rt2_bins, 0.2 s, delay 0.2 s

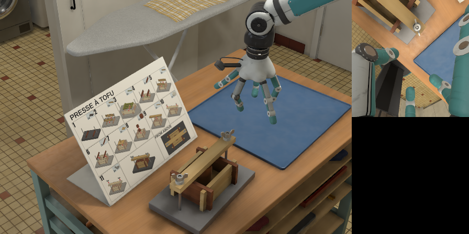R 537 154 279, 1 0 -100, -31 -95 0, 71, tips 0 -43 146, 108 -35 133, 26 35 147, -26 35 146, -113 -36 129. Base. Camera 42 1256 1086, 46 -67 -59, -83 -56 -1

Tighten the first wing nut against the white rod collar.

0 127 128 129 128 128 128 141 128 128 128 128 128 128 128 128 128 128 128 128 128 128 128 128 128 128
